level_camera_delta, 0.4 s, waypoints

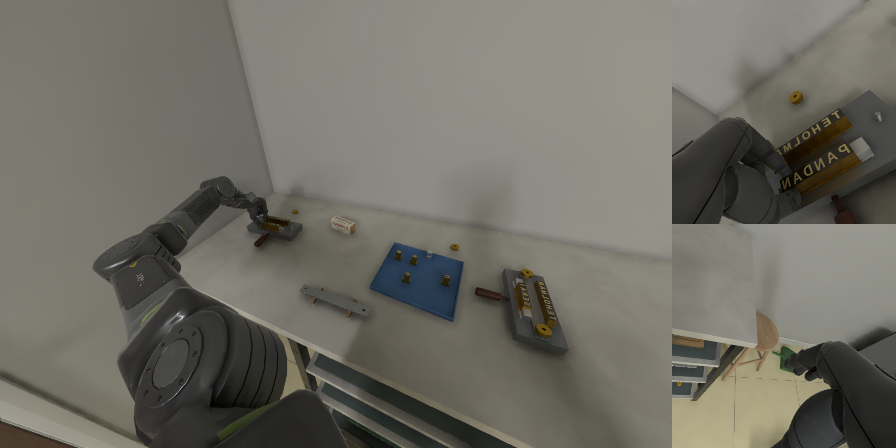R 458 261 -246, 0 100 0, 82 0 57, 96, tips 15 -12 123, 21 106 124, 4 106 125, -13 107 122, -28 104 102. L -308 459 700, 4 100 5, -36 6 -93, 4, tips 14 -33 124, 16 -59 126, 7 -45 63, -10 -43 56, -22 -42 51. Base. Head 56 32. Camera 503, -4 57 82, 100 7 0

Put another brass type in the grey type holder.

R500500500 L503482499500500500505t500504500i500497500m500500500r500501500l501501500 B500500500
